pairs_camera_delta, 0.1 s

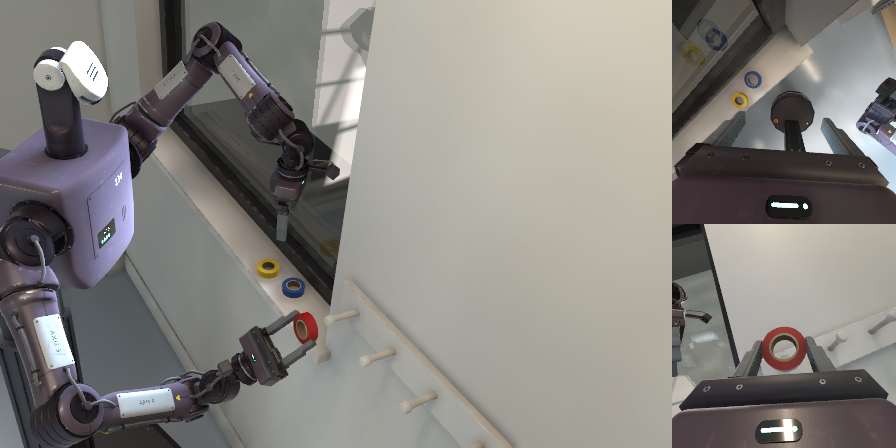R -69 212 1256, 81 -57 -13, 47 76 -44, 60. L -108 -9 1420, -12 80 58, -18 56 -81, 110. Camera 1146, 11 -81 -58

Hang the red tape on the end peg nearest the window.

R: position x=+3 y=+0 z=+3 grip=-9 | L: position x=+0 y=+0 z=+0 rotation rx=+0.0 ry=+0.0 rz=+0.0
